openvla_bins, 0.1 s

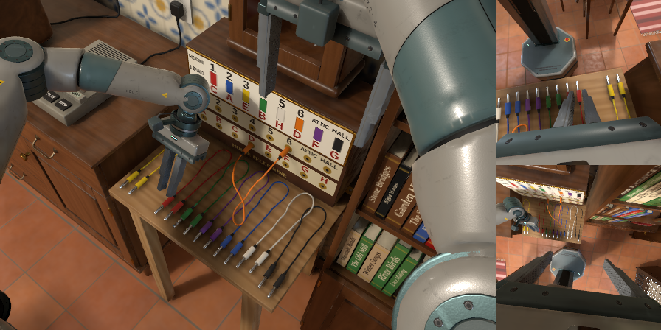R 81 -70 522, -3 61 79, 80 49 -35, 128. L -198 57 1034, -31 82 49, -78 -51 36, 20. Base. Camera 917, 3 -61 -79

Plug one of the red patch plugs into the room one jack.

128 128 128 128 128 128 255 128 128 128 128 128 128 39 128 128 128
